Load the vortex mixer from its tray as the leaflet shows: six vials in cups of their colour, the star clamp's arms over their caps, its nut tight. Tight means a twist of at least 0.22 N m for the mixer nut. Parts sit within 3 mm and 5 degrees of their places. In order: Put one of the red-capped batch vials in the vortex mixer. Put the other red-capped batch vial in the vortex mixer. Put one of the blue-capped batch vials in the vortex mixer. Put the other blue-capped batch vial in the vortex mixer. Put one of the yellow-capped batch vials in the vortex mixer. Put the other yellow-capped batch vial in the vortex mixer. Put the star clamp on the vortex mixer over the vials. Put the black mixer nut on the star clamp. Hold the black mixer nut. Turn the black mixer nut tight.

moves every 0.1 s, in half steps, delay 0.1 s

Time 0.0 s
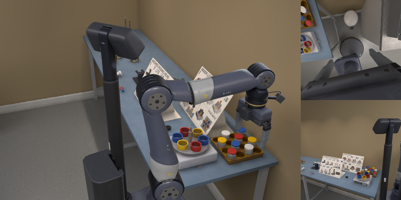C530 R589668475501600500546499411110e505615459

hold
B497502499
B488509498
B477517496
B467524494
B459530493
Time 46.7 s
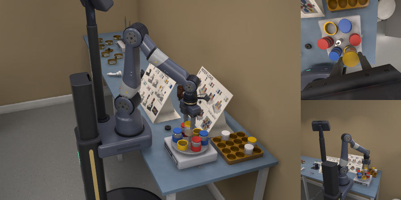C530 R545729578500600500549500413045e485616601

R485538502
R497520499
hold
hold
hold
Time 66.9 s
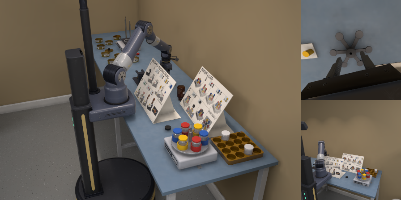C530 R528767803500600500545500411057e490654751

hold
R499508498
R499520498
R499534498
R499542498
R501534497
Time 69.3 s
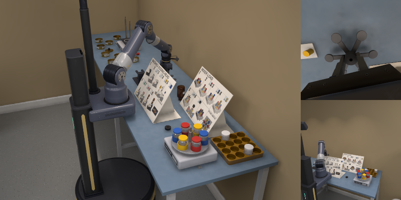C530 R528757802500600500545500411034e488648747

R502370476
R503372468
R503376457
R506380446
R508390431
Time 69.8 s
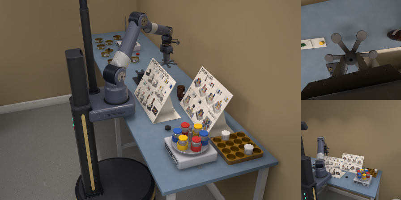C530 R530722793500600500545500411034e480632731

R509402416
R509422400
R512438385500498500500
R514460376
R513478375
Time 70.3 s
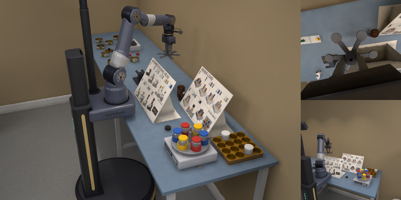C530 R532703768500600501546500411034e470620711

R514494372
R515502366
R515506366500498500500
R516506371
R516506368
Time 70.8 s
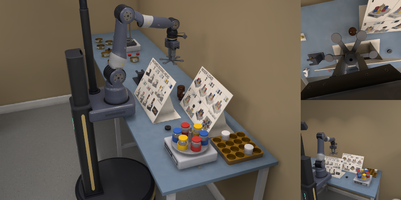C530 R536702733500600501547501412034e463616697

R515506366497498499500
R516506368
R517506370
R516506368500498500500
R516506371
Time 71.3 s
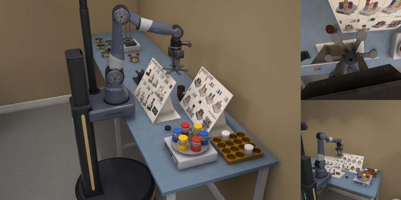C530 R541704694500600501548501412034e461616690

R516506368
R518508367497498499500
R518508367
R516506368
R517506370
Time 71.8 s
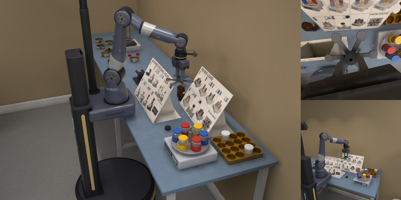C530 R545705661500600501549501413034e469618682

R518508367498498501500
R518508367
R517510365499498498500
R518516367
R517522370
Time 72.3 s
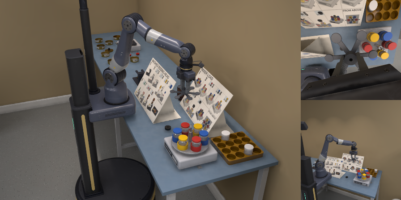C530 R549707625500600501550501414034e481625666

R516532375
R515544378
R514560400
R511572422497498499500
R506560458
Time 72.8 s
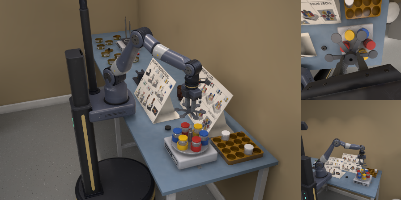C530 R553719594500600501550501414034e492640648

R502542483
R501522497500500500500
hold
hold
hold
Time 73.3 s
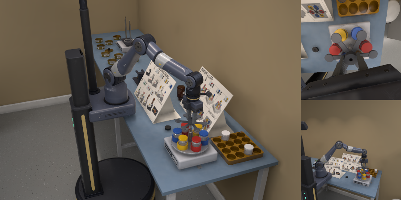C530 R553727590500600500551500414034e494643645

hold
hold
R499500505
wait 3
R498504501
R497512502
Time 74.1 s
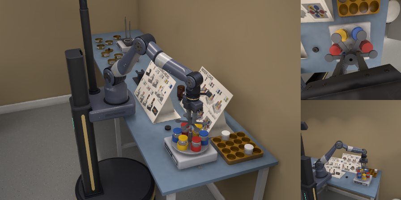C530 R553728591500600500551500414034e494642645

R497514502
R498510501
R498510501
R499512503
R499518503
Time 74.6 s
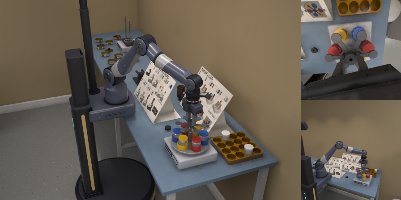C530 R553732591500600500551500414034e494643645

R498524501
R498530501
R498530501
R498524501
R498516501500500500516
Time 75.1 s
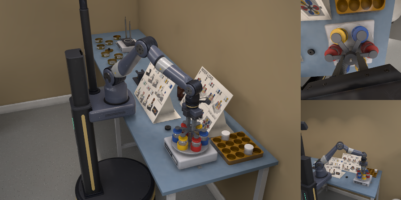C530 R553740591500600500551500414034e496646643

R498508501
hold
R499500503
hold
hold
hold
